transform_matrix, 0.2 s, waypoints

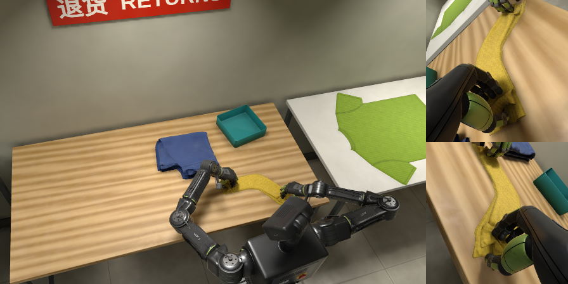R 342 -264 26, 5 3 -100, 87 50 6, 32, tips 14 23 124, 21 71 125, 4 71 125, -13 71 122, -27 73 110. L 517 -6 28, 0 -5 -100, 7 100 -5, 32, tips 15 -23 125, 21 -70 125, 4 -70 125, -13 -71 121, -28 -73 110. Base. Camera -410 591 1673, 57 -30 -77, -38 -92 8
right matrix: -0.498 0.866 0.050 0.342 0.867 0.497 0.026 -0.264 -0.002 0.057 -0.998 0.026; gripper: 0.032; thumb: 0.014 0.023 0.124; index: 0.021 0.071 0.125; middle: 0.004 0.071 0.125; ring: -0.013 0.071 0.122; little: -0.027 0.073 0.110
left matrix: -0.998 0.070 0.001 0.517 0.070 0.996 -0.051 -0.006 -0.005 -0.051 -0.999 0.028; gripper: 0.032; thumb: 0.015 -0.023 0.125; index: 0.021 -0.070 0.125; middle: 0.004 -0.070 0.125; ring: -0.013 -0.071 0.121; little: -0.028 -0.073 0.110
base: 0.000 0.000 0.000

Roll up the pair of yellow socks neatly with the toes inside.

right matrix: -0.496 0.866 0.055 0.341 0.868 0.496 0.028 -0.268 -0.003 0.062 -0.998 0.026; gripper: 0.045; thumb: 0.015 0.017 0.124; index: 0.021 0.077 0.125; middle: 0.004 0.077 0.125; ring: -0.013 0.078 0.122; little: -0.027 0.080 0.110
left matrix: -0.998 0.068 -0.002 0.517 0.068 0.996 -0.065 0.000 -0.002 -0.065 -0.998 0.028; gripper: 0.044; thumb: 0.015 -0.016 0.125; index: 0.021 -0.076 0.125; middle: 0.004 -0.076 0.125; ring: -0.013 -0.077 0.121; little: -0.028 -0.079 0.110
base: 0.001 0.000 0.000
